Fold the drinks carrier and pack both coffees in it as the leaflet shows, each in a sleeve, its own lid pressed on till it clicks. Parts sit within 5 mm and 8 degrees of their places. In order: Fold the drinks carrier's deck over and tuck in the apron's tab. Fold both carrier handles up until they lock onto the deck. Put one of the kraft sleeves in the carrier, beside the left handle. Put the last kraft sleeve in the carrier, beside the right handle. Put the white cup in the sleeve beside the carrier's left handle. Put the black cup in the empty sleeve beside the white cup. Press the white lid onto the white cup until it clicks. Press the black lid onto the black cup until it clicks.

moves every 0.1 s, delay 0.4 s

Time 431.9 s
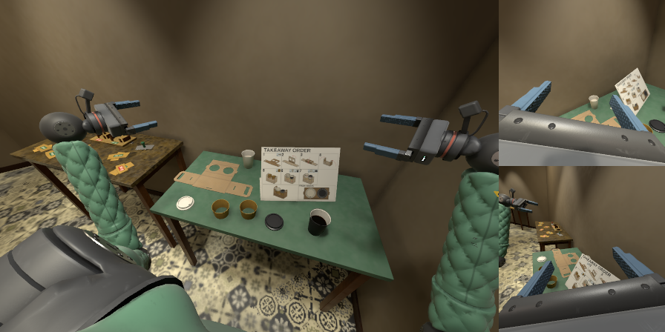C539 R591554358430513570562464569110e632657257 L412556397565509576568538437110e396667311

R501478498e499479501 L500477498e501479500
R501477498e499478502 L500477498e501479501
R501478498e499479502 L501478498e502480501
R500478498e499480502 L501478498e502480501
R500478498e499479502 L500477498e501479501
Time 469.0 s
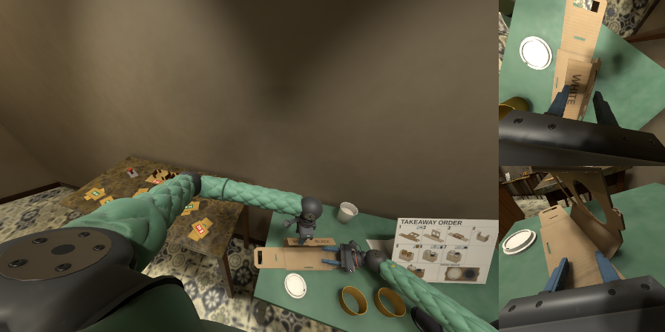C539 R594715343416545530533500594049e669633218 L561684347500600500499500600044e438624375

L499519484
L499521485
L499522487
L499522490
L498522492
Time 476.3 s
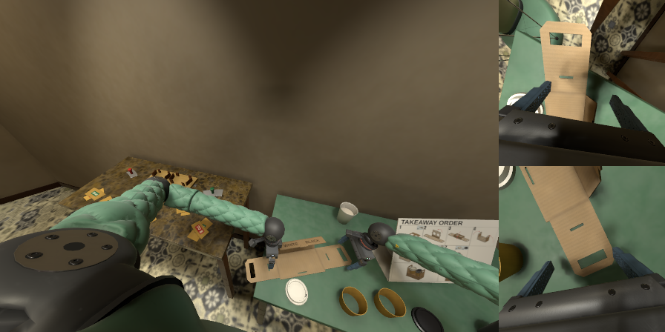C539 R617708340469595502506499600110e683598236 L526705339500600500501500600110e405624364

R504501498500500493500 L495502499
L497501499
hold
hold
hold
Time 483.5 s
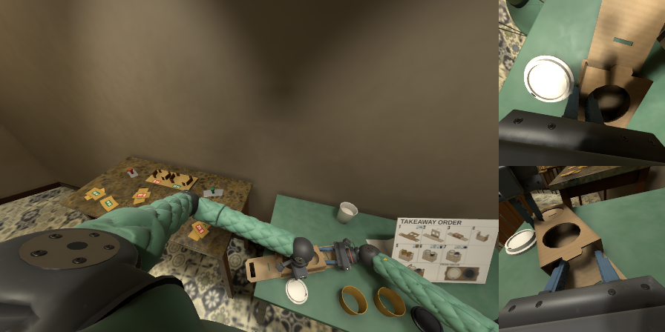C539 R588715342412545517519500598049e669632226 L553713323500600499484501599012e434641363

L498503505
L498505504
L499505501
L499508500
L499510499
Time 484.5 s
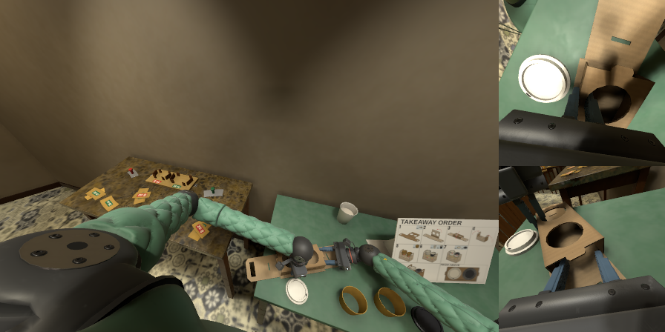C539 R588715342412545517519500598049e669632226 L553714324500600500484500599012e434641363

hold
R499503497 L499505498
R501498497 L500503498
R509495497499500496500
R518493496499500494493
R520488494499500489500e515474503
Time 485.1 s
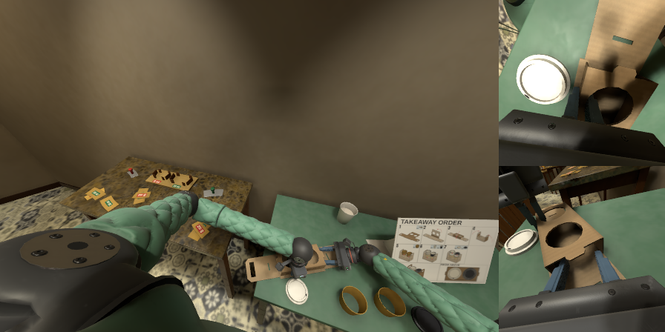C539 R588715342412545517519500598049e669632226 L553715324500600500484500599012e434641362

R515483494498500485478
R507479492496499483500
R498479489496499482484
R490480488497500482500
R484483486497500483490
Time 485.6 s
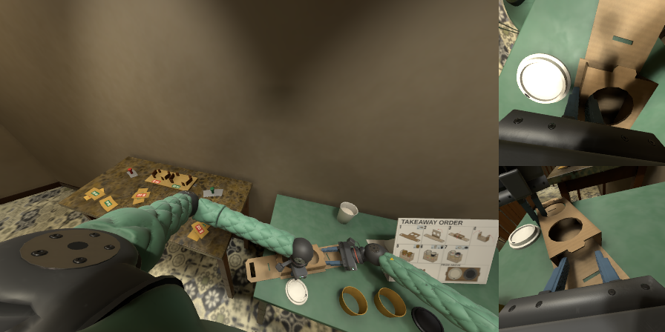C539 R595712339418556516519499598033e675620223 L552715323500600500484500599012e434641361

R478492487496500484500
R476500490497500486500
R481507493498500490500
R490510496498500494500
R496509498499500497500 L498504499
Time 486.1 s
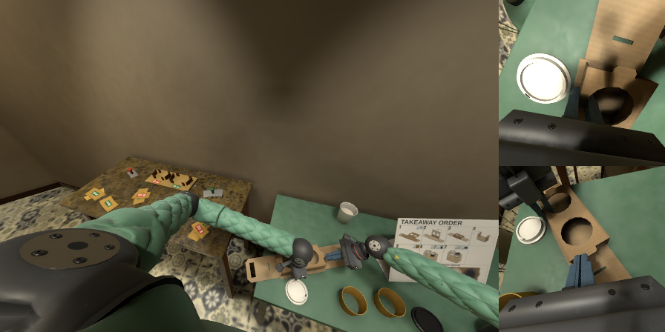C539 R592703334438577513519499598000e682606227 L552715323500600500484500599012e434641361

R498506499 L498505499
R499506499
R499507499
hold
R499507499
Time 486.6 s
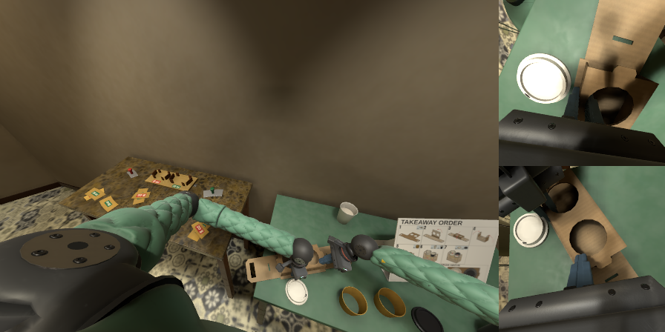C539 R585706331451586510519500598000e681605234 L553715323500600500483500599012e434641361

hold
hold
R500500499 L499503499
R504493499499499498523e502493505 L500501499500501500500
R515488503499499495500 L505501505500504500500
R527485508499499491540 L510501511500508500500
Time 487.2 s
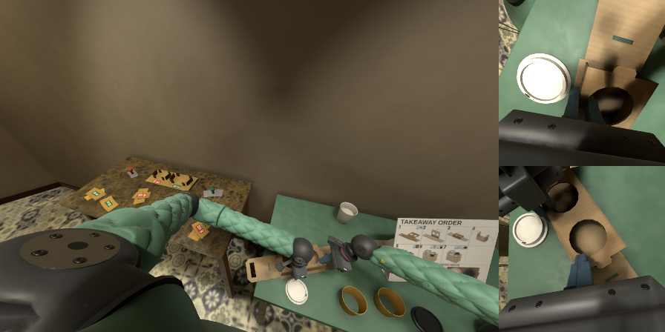C539 R585706332450586510519499598000e681605235 L553715324500600500483500599012e434641362

R541492509498499488540 L513500514500510500500e517490510
R549499509497498487540 L513500515500511500500
R554504508497499485538 L513500516501511500500
R552508505497501484539 L512500516501511500500
R546513500497502482500e499493512 L512500515500511499500
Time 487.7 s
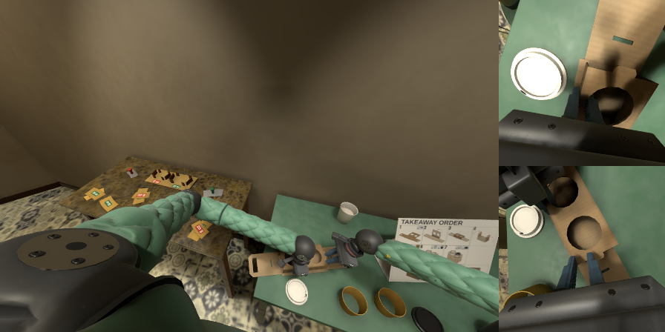C539 R594701333458591508517499598031e683600235 L556715326500600500491500600012e436640362

R540516496496504482512e497496514 L512500515500511499500
R530514496497504485500e496500513 L511500513500510499500
R522510496498503488500 L509499512500508500514
R512505497 L506498508500505500500
R503501499 L501497502500502499500
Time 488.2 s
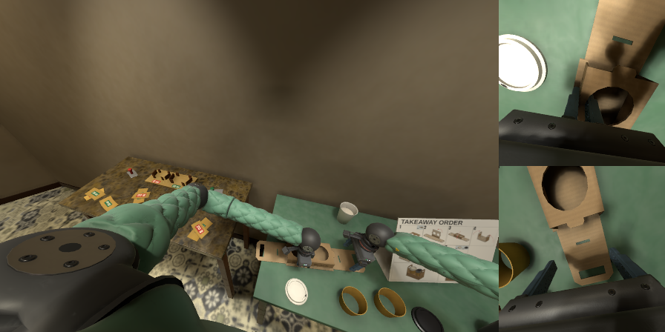C539 R621706336486599503518500598108e684593237 L563715335500600500512500599012e443635367

R499499499500500499500 L499494498
L498493498
L498495498
hold
hold
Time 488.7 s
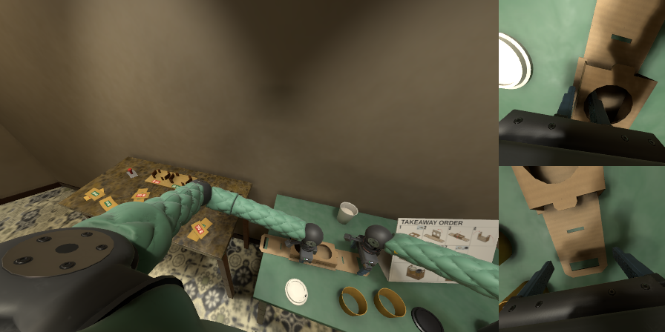C539 R629711335500600500522500598110e683592239 L566714338500600500522500598026e446632369

hold
L499499500
hold
L498499500
L498499500
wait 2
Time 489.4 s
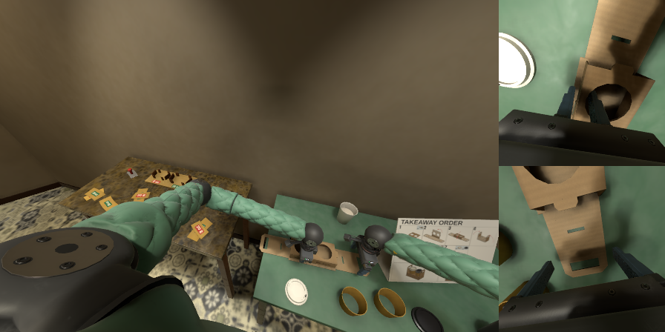C539 R629711334500600500522500598110e683592239 L566713338500600500522500598026e446632369

L499488500
L498476500500500500511
L493467502
L485466506500500500538
L472477514e476482510
L460491521500500500533
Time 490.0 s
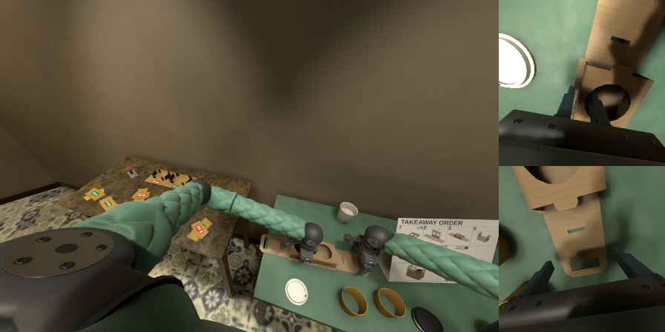C539 R629711334500600500522500598110e683592239 L566712338500600500522500598026e446632369

L455500524
L455503522500500500518
L455508522
L458513519500500500503
L459519516e468492494
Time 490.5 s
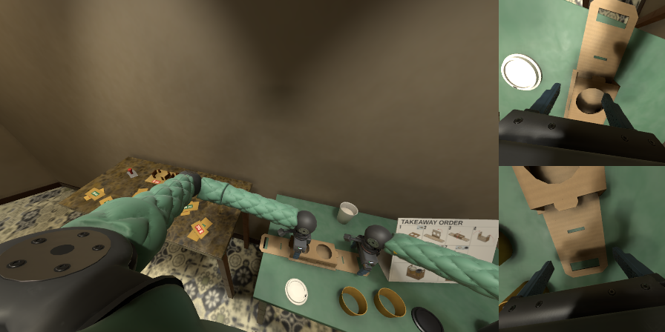C539 R629711334500600500522500598110e683592239 L555699344500600500522500598088e433623374

L465521513
L473517510
L483510505
L491504502
L496501500
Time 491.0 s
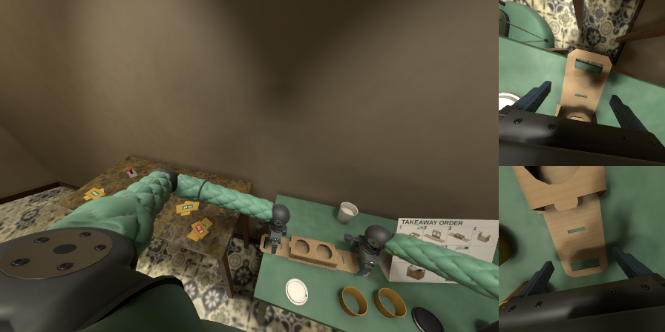C539 R630711334500600500522500598110e684592239 L533705355500600500522500598110e412618371

hold
L499499499
hold
hold
hold
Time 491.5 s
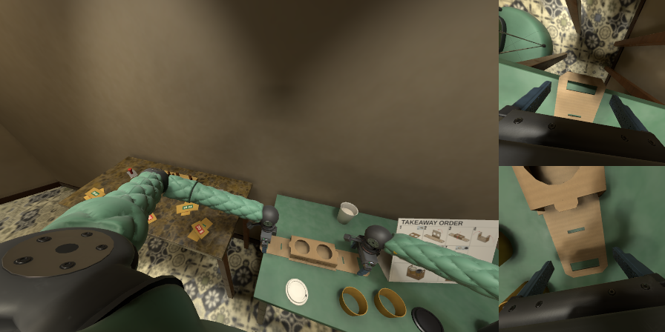C539 R630711334500600500522500598110e684592239 L525710358500600500522500598110e405617369

L500499499
hold
L500499498
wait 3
R499505499 L500506500
R498512499 L500512500500499500500
R499514499 L499513499
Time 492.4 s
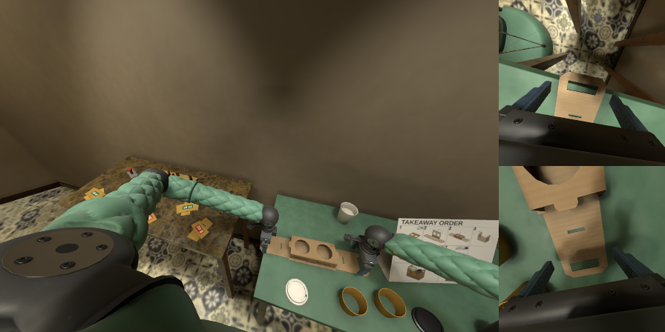C539 R630711334500600500522500598110e684592239 L525711358500600500522500598110e405617369

R499511500 L499511500
R499507500 L499508500
R499506499 L499506499
L499503499
hold
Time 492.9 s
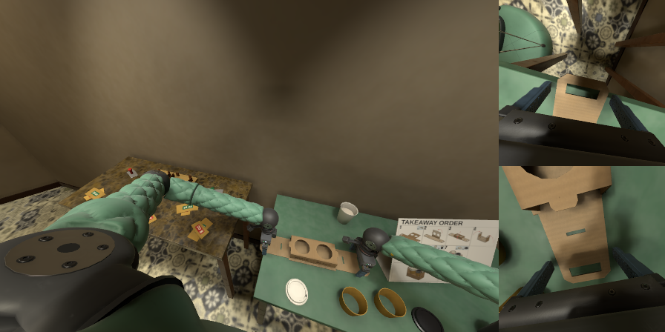C539 R630716334500600500522500598110e683595240 L525715358500600500521500598110e406619368

hold
R499500499500500500460 L499500499500500501460
R499500499500500500460 L499500499500500501460
R499500499500500500460 L500500499500500500460
R499500499500500500460 L500500499500500500490
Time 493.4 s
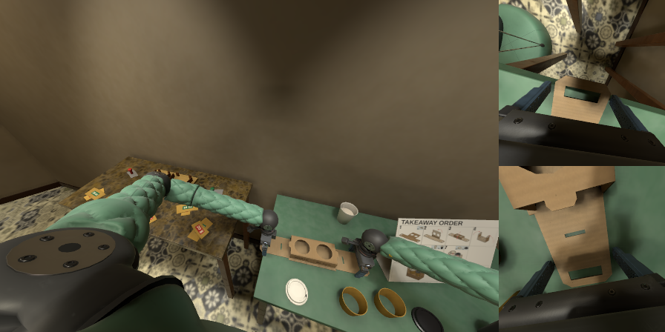C539 R630718335500600500522500598110e682596240 L525718358500600500521500598109e406620368

R499500499500500500490 L500500499500500500490
R499500499500500500490 L500500499500500500490
R499496500499500496490 L500495499501500504500
R498489500497500488500 L500485499503500511500
R497482500496500482500 L503476498504500517500e538495516
R495477500495500481500 L507470498504500519500e546493518
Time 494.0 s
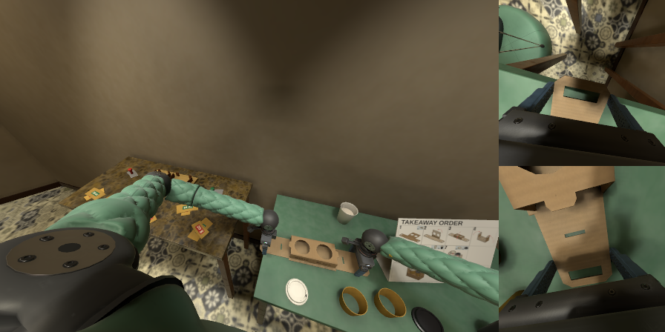C539 R630718335500600500522500598099e682596240 L525718358499600500521500598099e407620368

R491476501495499482500 L511468497504500518500
R487474502496499482500 L516466495504500518500
R484476502497499487500 L518468494503500514500
R483479502 L520473494e535492509
R487487501501500504511 L514484496499500496510e511490507
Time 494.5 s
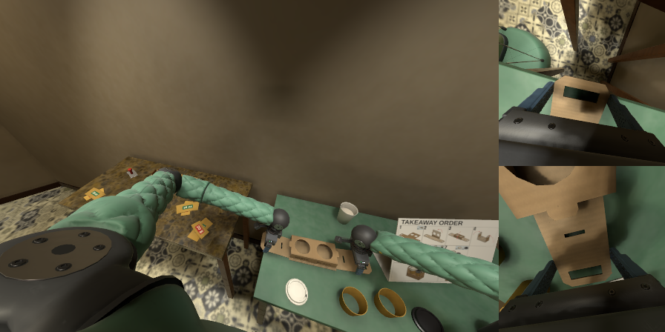C539 R629711334527596494522500597099e679593252 L526708357473596506521500598099e424618374

R497498499503500513500e507498486 L501498498497499487500e481493501
R505509497504500518500 L489513500496499481500
R511516496504500520500 L481525503495499480500
R511521496504500520500 L481530503495500480500
R509520498504500519500 L486528503496500481500
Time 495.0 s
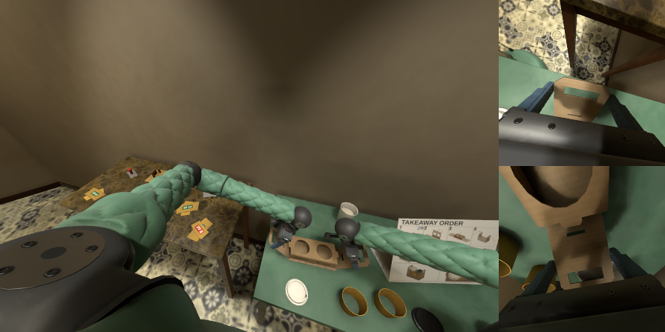C539 R623702335540591492521500598100e676591259 L533696356459591510522500597100e436614378

R506516498504501515500 L491522502497500484500
R503507499503501508500 L496511501498500491500
R501502500
hold
hold
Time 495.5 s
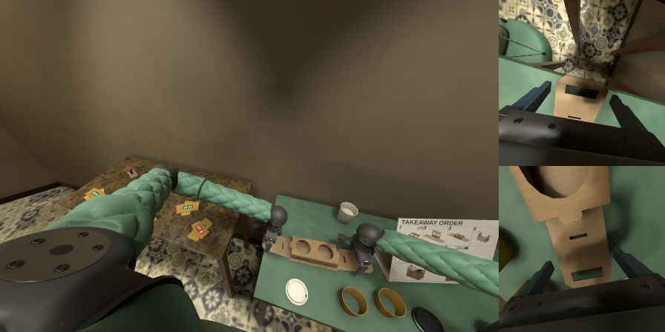C539 R628711335507600498521501598110e683593243 L526708357492600502521500598110e411616372

hold
hold
hold
R506499497499500495500 L500501499
R514499496497499490500 L500502499
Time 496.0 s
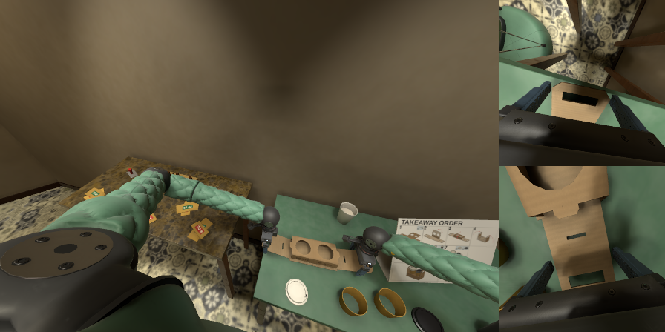C539 R629713335500600500522500598110e683594239 L525712358500600500521500598110e406616370

R519500496497499486500 L500502499
R520500496497500485500 L500502499
R517500495497500487500 L500502499
R513498496498500490500 L499501499
R507499497499500494500 L499500499
hold
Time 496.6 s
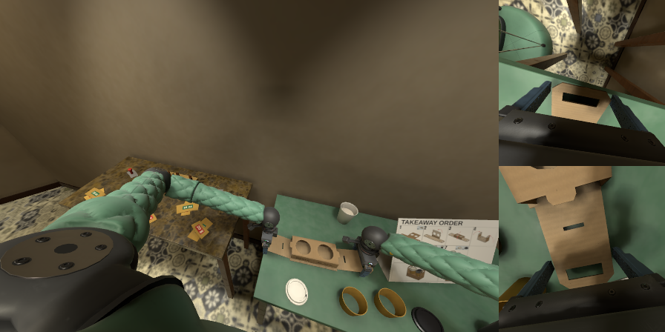C539 R634714334512599498521500598110e683593242 L526712357500600500521500598110e407617370

hold
R499498500500500500479 L500499499500499500480
hold
hold
L499499500
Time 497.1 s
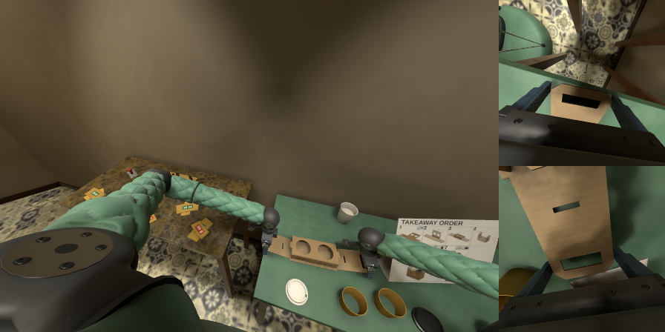C539 R640714332527596494521500598110e682593245 L526713357500600500521500598110e407617369

hold
hold
R499497499 L499498499500500501500
R497488499499500497500 L500492499501500505500
R494478501499500495500e498491514 L503484498503500509500
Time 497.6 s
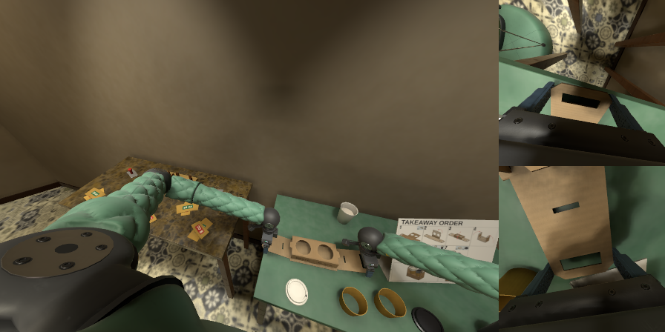C539 R640714332527596494521500598099e682593245 L526714357500600500521500598099e407617369

R488471502499500498500 L508476497503500511500
R481470503500500504500 L514471496502500509500e533494514
R475470504502500511500 L520469495501501503500e527492512
R472473504503501515500 L523471493499500497500
R471477505504501518500 L527475491497499490500
R471482505504501519500 L530478491497499486500
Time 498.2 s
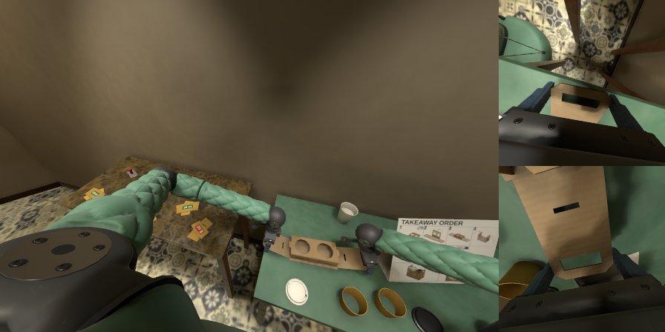C539 R638706333532594493521500598100e682589247 L527708357488599503520500598099e414616372

R471485505504502519500 L531482492496498483500
R472488506504504519500 L530486493496497482500
R474492506504505517500 L526491494496496483500
R475494505504504516500 L523494494496496485500
R477495504504503514500 L521496495496497487500
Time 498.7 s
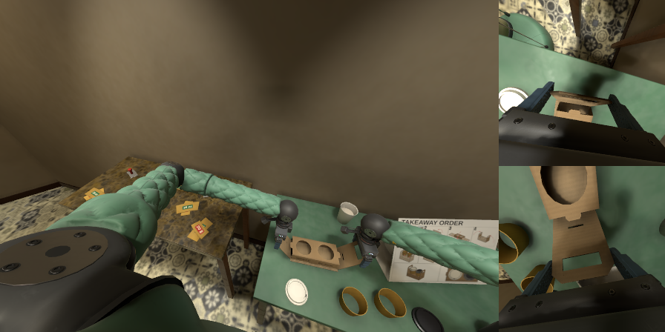C539 R625694336508600498518500598100e685585242 L539694354495600502524500597100e420614376

R478497503503503513500e497509501 L519497495497497488500
R481498503502501511500 L516498495498499489500
R484498503502500510500 L514498496498500491500
R489499501 L508499497499500494500
R492498500
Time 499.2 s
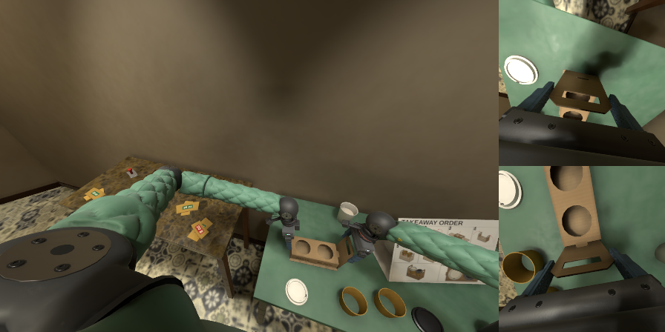C539 R612690339479598504520500598100e685589236 L553690351521598495522500598100e418617373

R494498499501500502500 L502498498
R496499499501500502510 L500498499500500498510e501499501
R497499499 Le501498502
L499499499
hold
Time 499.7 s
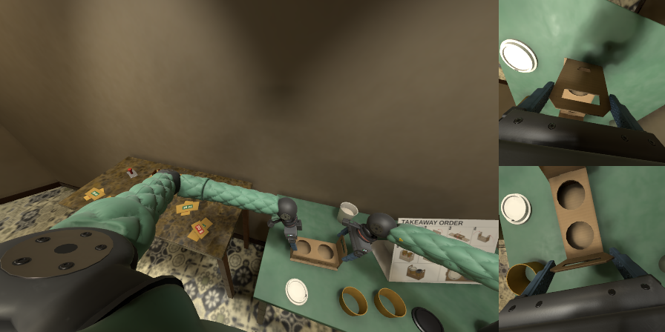C539 R607690340468595507521500598100e685590235 L557690350531595493521500598099e416620371

hold
hold
hold
hold
L498499500
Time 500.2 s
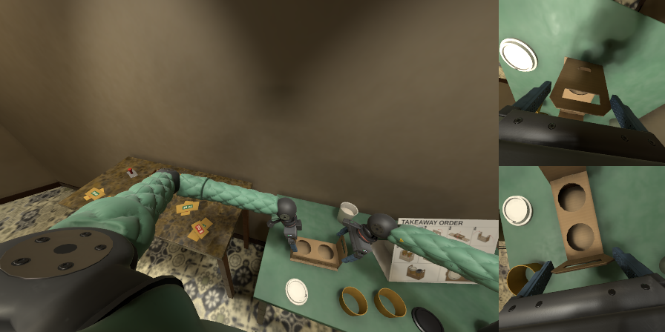C539 R607690340467594508521500598110e685591235 L558690350533594493521500598109e416619372

hold
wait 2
R503488498 L495487500
R506478497 L490475501
R508473492499503501500 L482465502
R509476484499506501491 L474463502
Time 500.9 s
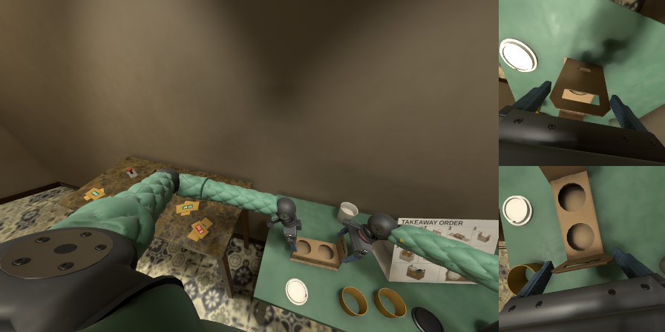C539 R607690340467594508521500598110e685591234 L557690350533594493521500598109e415619372

R508489474499511502500 L463465503
R507506465498515503462 L454471502
R505516462498517503500 L450477502
R505519461498518503460e502503467 L448479504e451470488
R506519463498517504469e502500469 L449482504
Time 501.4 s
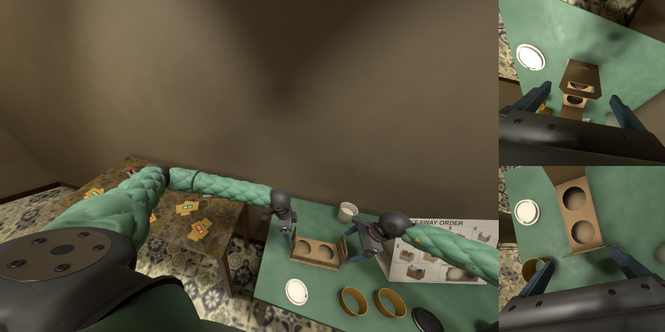C539 R611680335466594509528501596100e688586228 L548675352533594493521500598109e408612372

R507518464498517504473e500503468 L453486503
R506517463498517503500e499504467 L463491503
R505514465499515503500e499500470 L475495501
R505510471499512502500 L486498501
R503504481499508501500
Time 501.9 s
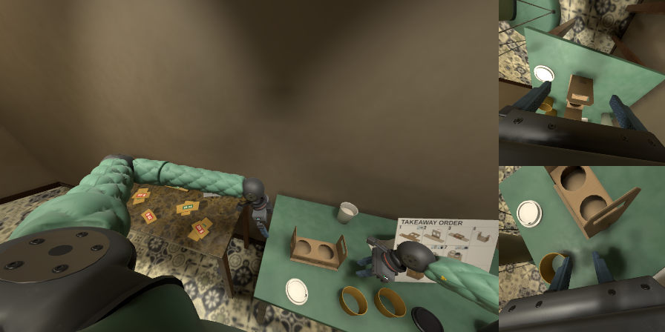C539 R615689316464592517556507583029e691586208 L522664354533594494521499598109e382597367

R502501490499504501500
R501500495500502501500
R499499498
hold
hold
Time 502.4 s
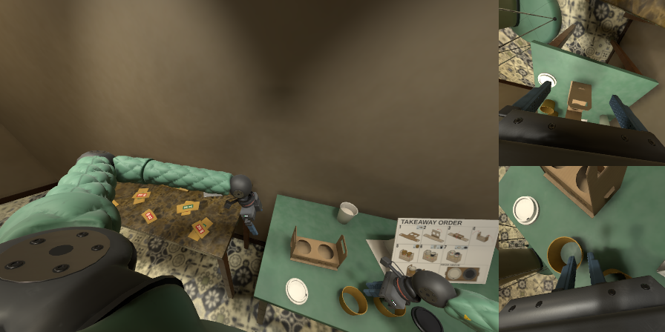C539 R618695302465591522573511568022e691585192 L513662355533594493521500598109e371590362

hold
R496505501
R493513503
R490518504
R490519505500500499500
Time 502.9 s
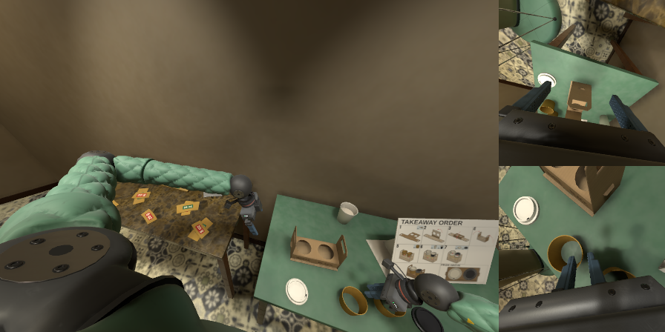C539 R618695301464591523573512567022e691585190 L513662355533594493521500598109e370590361

R491516504
R493512502
R497505500
hold
hold
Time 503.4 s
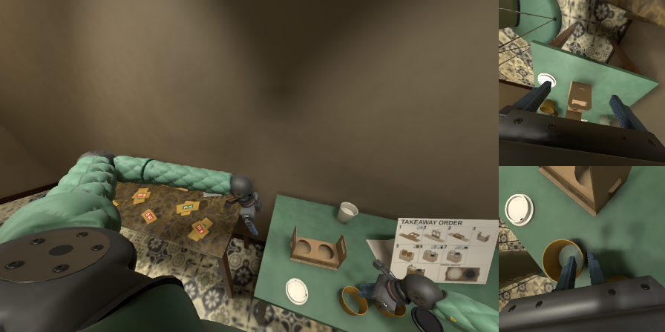C539 R614703303465591523573512567022e690590195 L513662355533594493521500598109e371590361

R499499499500500500478
hold
hold
hold
R499492500500501500500
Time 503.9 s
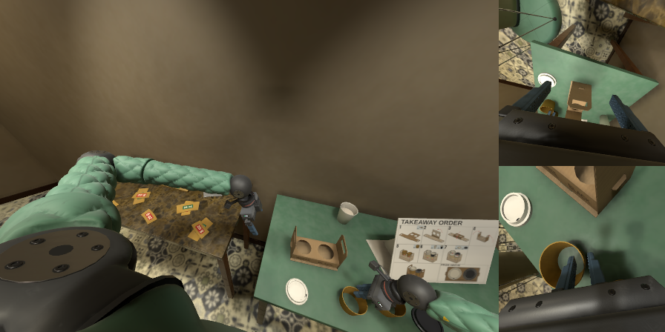C539 R613705303465591523573511567022e689593197 L513662355533594493521500598109e371590361

R498481502500505500500
R495469507500509499500e503491501
R491460512500512499500e503491504
R487457519500514500500e502495510
R482459525500515500500 L499499499
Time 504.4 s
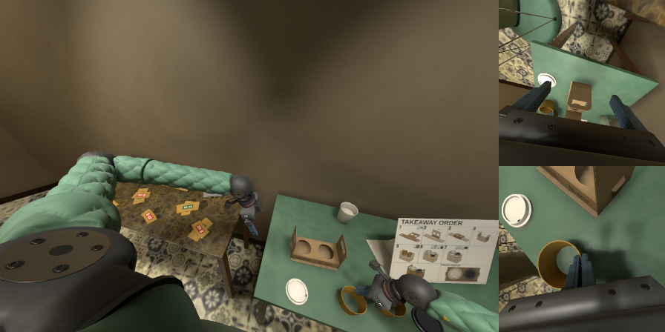C539 R613704303465591523574512566003e689592197 L513662355533594493521500598109e370590361

R477464532500516500500
R473470536500516500500
R472479539500515500500
R470486541501515500500e490521551
R470495541501516500500e486524554
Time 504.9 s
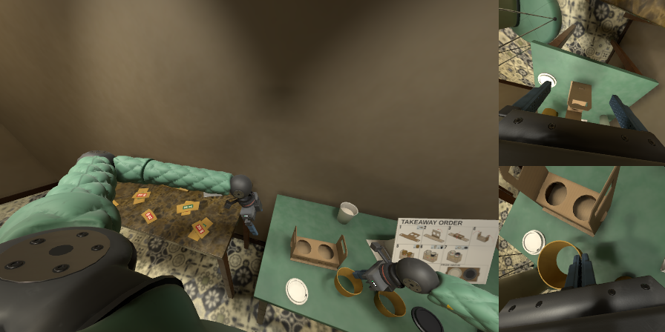C539 R607683314472591531588511546003e690589199 L513662355533594493521500598109e371590361

R470503540500516500500e482528553
R471513537500515500500e478533550
R476522532501514499500e476534541
R483525523501513500500e478530530
R491520513501509500500
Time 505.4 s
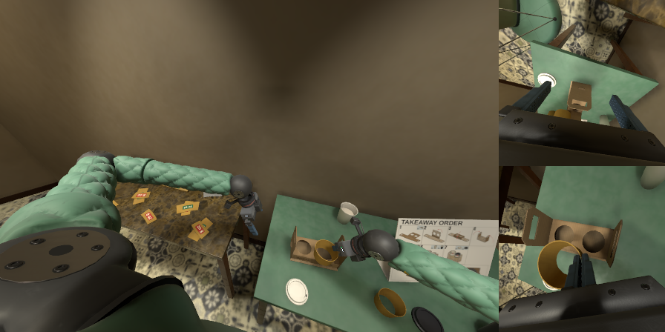C539 R591676335482591537598512519003e686599221 L513662355533594493521500598109e371590361

R496513504500505500500
R499506500
R500501499
R500500499
hold
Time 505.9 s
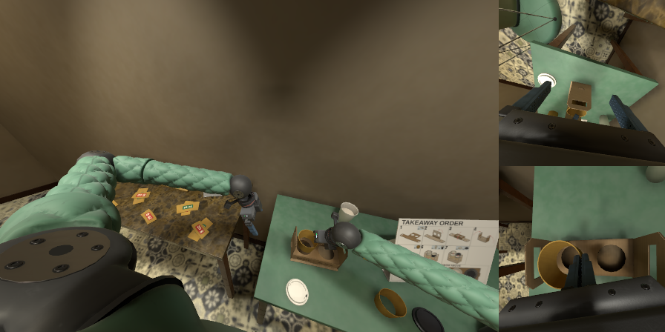C539 R582687348491591540599511497003e676614238 L513662354533594493521500598109e371590360

hold
hold
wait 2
R502499497
hold
hold
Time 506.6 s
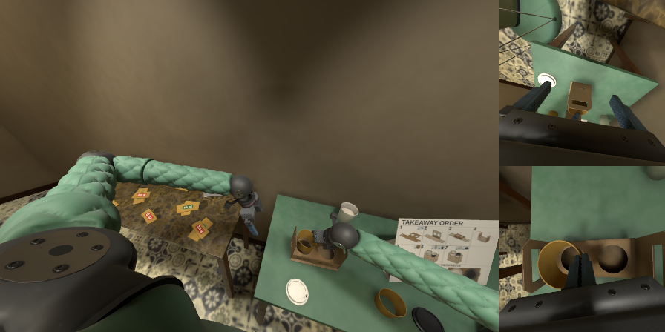C539 R581688348491591540599511496003e675615239 L513662354533594493521500598109e371590360

hold
R500505498
R499510498501500500500
R499511498
R500508499
R500506499
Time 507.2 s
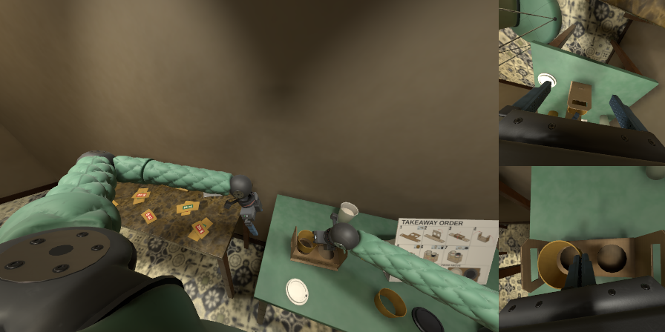C539 R582688348491591540599511496003e675615239 L513662354533594493521500598109e371590361

R500504499500500499514
R500502498
hold
hold
hold
